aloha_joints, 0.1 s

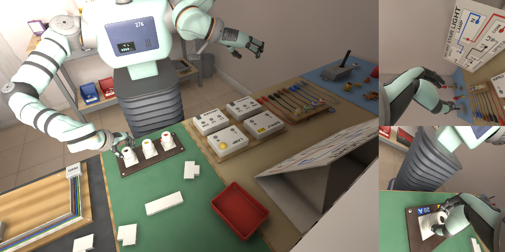R joints 66 45 -65 81 143 -99 -62, 446 -129 62, 0 1 -100, -71 70 1, 27, tips 10 19 104, 19 57 105, 3 61 106. L joints 138 56 -130 115 131 -131 146, 442 317 322, -27 61 -74, -72 -64 -26, 43, tips 12 -12 104, 18 -67 105, 4 -68 105. Torso joints 266. Base. Camera 946 20 584, -71 13 -69, 27 96 -9
[2.411, 0.976, -2.275, 2.007, 2.280, -2.279, 2.551, 0.54, 0.012, -0.012, 0.104, 0.018, -0.067, 0.105, 0.004, -0.068, 0.105, 1.157, 0.785, -1.135, 1.414, 2.488, -1.732, -1.090, 0.33, 0.010, 0.019, 0.104, 0.019, 0.057, 0.105, 0.003, 0.061, 0.106, 0.266, 0.000, 0.000, 0.000]

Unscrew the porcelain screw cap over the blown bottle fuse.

[2.411, 0.979, -2.275, 2.008, 2.279, -2.279, 2.551, 0.54, 0.012, -0.011, 0.104, 0.018, -0.068, 0.105, 0.004, -0.068, 0.105, 1.260, 0.650, -1.213, 1.257, 2.634, -2.104, -1.307, 0.14, 0.006, 0.038, 0.098, 0.017, 0.043, 0.101, 0.004, 0.049, 0.103, 0.266, 0.000, 0.000, 0.000]
